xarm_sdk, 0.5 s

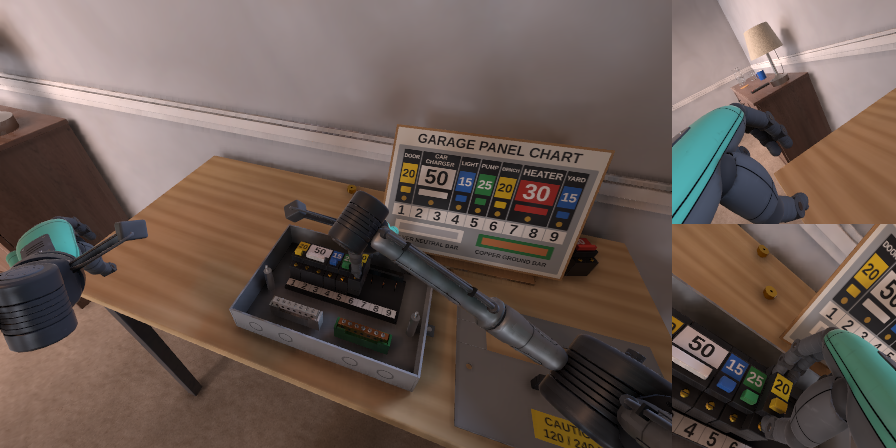R 499 -81 90, 0 0 -100, 91 -41 0, 38, tips 14 17 124, 24 70 125, 6 70 125, -10 43 56, -22 42 51. L 467 360 176, 51 17 -84, -57 -66 -48, 48, tips 15 -15 124, 24 -78 125, 6 -78 125, -10 -40 66, -21 -39 60. Base. Camera 130 -5 533, 73 -5 -68, -6 -100 1
right.set_servo_cartesian([499.4, -80.8, 90.0, 179.8, 0.2, 65.7])
right.set_gripper_position(337)
right.move_thumb(14.4, 17.1, 124.3)
right.move_index(24.2, 70.2, 125.5)
right.move_middle(6.0, 70.2, 125.4)
right.move_ring(-10.2, 42.5, 56.3)
right.move_little(-21.8, 41.6, 51.2)
left.set_servo_cartesian([466.6, 359.8, 176.1, -150.3, -14.3, -48.8])
left.set_gripper_position(427)
left.move_thumb(15.3, -14.7, 124.2)
left.move_index(23.6, -78.0, 125.0)
left.move_middle(6.0, -77.8, 124.8)
left.move_ring(-9.7, -40.1, 66.0)
left.move_little(-21.5, -38.8, 59.8)
base.move(0.0, 0.0, 0.0)

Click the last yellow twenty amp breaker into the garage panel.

right.set_servo_cartesian([499.0, -81.0, 68.2, 179.8, 0.1, 65.3])
right.set_gripper_position(209)
right.move_thumb(17.0, 43.6, 118.3)
right.move_index(22.7, 57.1, 122.0)
right.move_middle(5.8, 57.2, 121.4)
right.move_ring(-10.5, 42.0, 55.8)
right.move_little(-21.3, 41.2, 51.6)
left.set_servo_cartesian([466.2, 359.4, 176.5, -150.2, -14.3, -48.9])
left.set_gripper_position(425)
left.move_thumb(15.3, -15.0, 124.2)
left.move_index(23.6, -77.3, 125.1)
left.move_middle(6.0, -77.6, 125.0)
left.move_ring(-9.7, -40.1, 65.8)
left.move_little(-21.1, -38.9, 59.2)
